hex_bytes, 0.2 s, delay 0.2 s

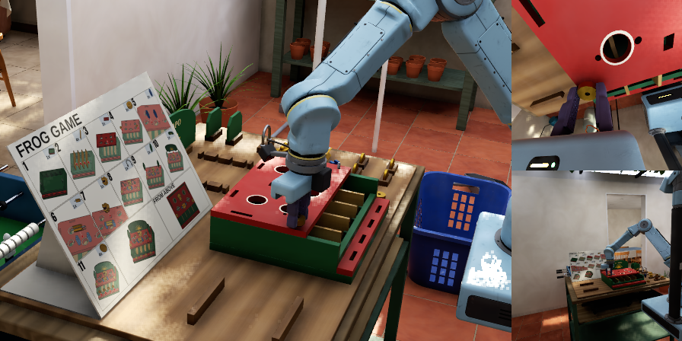R 111 618 1168, 0 100 0, 55 0 83, 25. Camera 730, 2 42 91, 100 -5 0

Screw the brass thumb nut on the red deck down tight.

7BC7F88007FB803D34FF8
